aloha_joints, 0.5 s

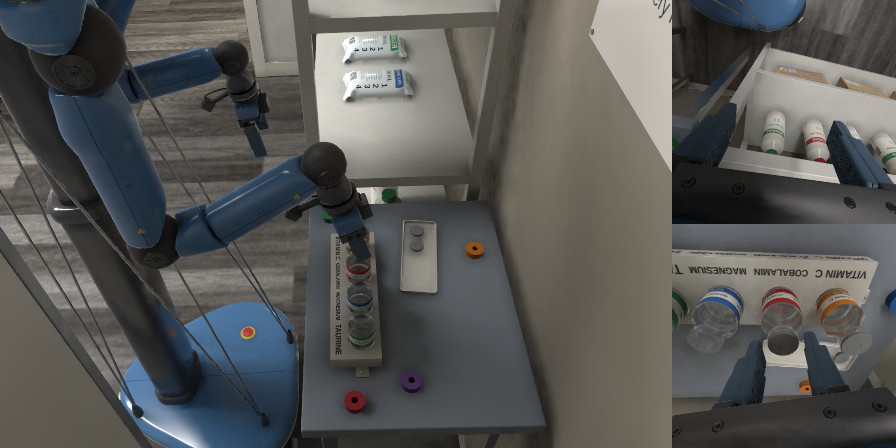R joints -9 -6 122 0 -102 -1, 433 -160 124, 25 4 -97, -18 98 0, 41. L joints 7 -41 140 1 -91 -7, 222 229 93, 15 0 -99, 0 100 0, 94. Torso joints 833. Base. Camera 390 -888 962, 0 68 -73, 100 -5 -4
[0.119, -0.717, 2.448, 0.015, -1.581, -0.121, 1.00, -0.153, -0.104, 2.134, 0.004, -1.773, -0.024, 0.44, 0.833, 0.000, 0.000, 0.000]

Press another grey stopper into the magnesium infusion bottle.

[0.119, -0.715, 2.447, 0.015, -1.582, -0.121, 1.00, -0.157, -0.047, 2.136, 0.025, -1.834, -0.094, 0.44, 0.833, 0.000, 0.000, 0.000]
